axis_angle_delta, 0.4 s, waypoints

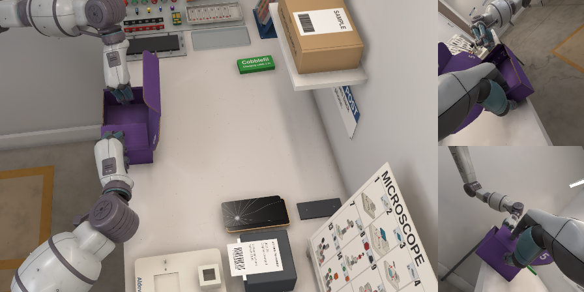R 762 3 80, 21 71 -67, -12 70 70, 24, tips 22 28 153, 22 89 155, 9 54 93. L 782 224 30, 19 3 -98, 0 100 3, 0, tips 23 -44 153, 25 -69 154, 8 -57 78. Base. Camera 893 -789 1132, 9 59 -81, 99 -15 0

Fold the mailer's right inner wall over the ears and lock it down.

right position: 0.1 0.3 0.0; rotation: -0.91 0.37 0.18 0.3; gripper: 2.4; thumb: 0.0 0.0 0.0; index: 0.0 0.2 -0.1; middle: 0.0 0.0 0.0
left position: 0.0 0.0 -0.1; rotation: -0.83 0.52 0.21 0.2; thumb: 0.3 -1.8 -0.6; index: 0.2 1.4 -0.6; middle: 0.0 0.1 0.1
base: 0.0 0.0 0.0
